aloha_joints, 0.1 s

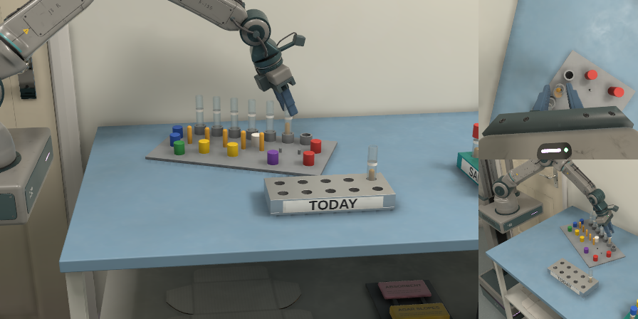R joints -31 51 -23 74 30 37 -19, 743 219 945, 38 13 -91, 30 -95 -1, 32. Torso joints 532. Base. Camera 501 -1449 1492, 7 92 -38, 100 -8 -1
[-0.539, 0.887, -0.406, 1.285, 0.525, 0.641, -0.327, 0.29, 0.532, 0.000, 0.000, 0.000]

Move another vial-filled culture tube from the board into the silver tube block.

[-0.539, 0.887, -0.406, 1.284, 0.525, 0.641, -0.327, 0.15, 0.532, 0.000, 0.000, 0.000]
